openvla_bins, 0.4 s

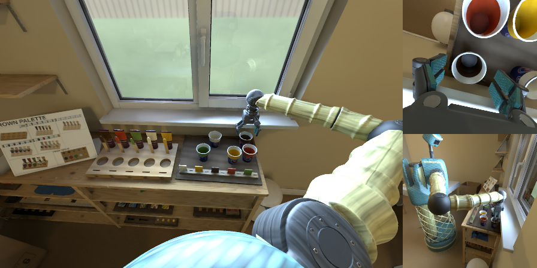R 271 -9 924, 1 74 68, -100 -3 5, 98. Base. Head -37 42. Camera 743, -1 -74 -67

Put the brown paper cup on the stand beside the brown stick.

127 129 128 128 128 128 222 128 128 128 128 128
